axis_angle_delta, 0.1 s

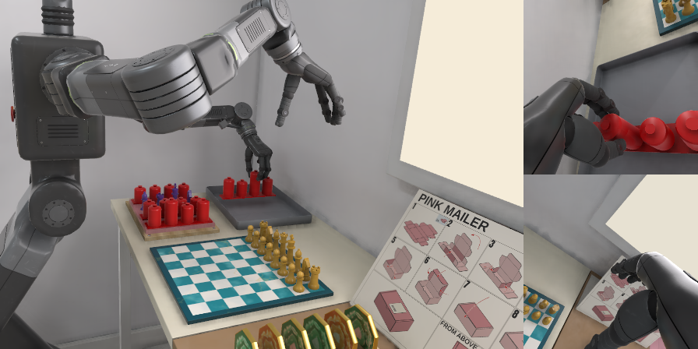R 435 -344 411, 5 0 -100, 100 0 5, 96, tips 15 -12 123, 21 106 124, 4 106 125, -13 107 122, -28 104 102. L 607 241 106, -2 -4 -100, -40 92 -3, 28, tips 15 -26 124, 23 -68 125, 7 -69 125, -10 -42 56, -22 -42 51. Base. Camera -52 -1155 565, 42 86 -28, 91 -42 7

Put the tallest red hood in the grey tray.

right position: 0.0 0.0 0.0; rotation: -0.45 -0.89 0.05 0.1; thumb: 0.0 0.0 0.0
left position: -0.1 0.0 0.1; rotation: -0.55 0.83 -0.14 0.1; gripper: 1.3; thumb: 0.3 -3.0 -1.1; index: -0.2 1.5 -0.4; middle: -0.1 1.4 -0.5; ring: 0.0 0.1 0.1; little: 0.1 0.0 0.1
base: 0.0 0.0 0.0
